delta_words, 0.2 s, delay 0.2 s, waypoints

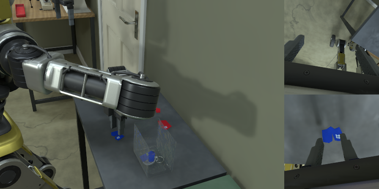R -62 639 794, 0 100 0, 62 0 -79, 36. L -333 411 1280, 0 100 0, 65 0 -76, 110. Base. Camera 672, 2 53 85, 100 -4 0

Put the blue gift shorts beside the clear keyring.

R down 18 tipaway 0 L right 1 down 1 B500500500
